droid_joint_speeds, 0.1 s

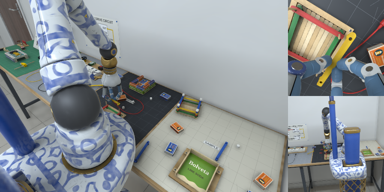R joints -68 38 -37 123 43 36 -2, 346 225 78, -6 -1 -100, 100 1 -6, 7, tips 0 -16 147, 7 6 145, -7 6 145. Torso joints 585. Base. Camera -82 -321 614, 62 50 -61, 62 -78 0

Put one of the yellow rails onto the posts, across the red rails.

[0.02, -0.01, 0.03, 0.07, 0.04, -0.07, -0.05, 1.00, 0.000, 0.000, 0.000, 0.000, 0.000, 0.000, 0.000, 0.000, 0.000, 0.000, 0.000, 0.000, 0.00]
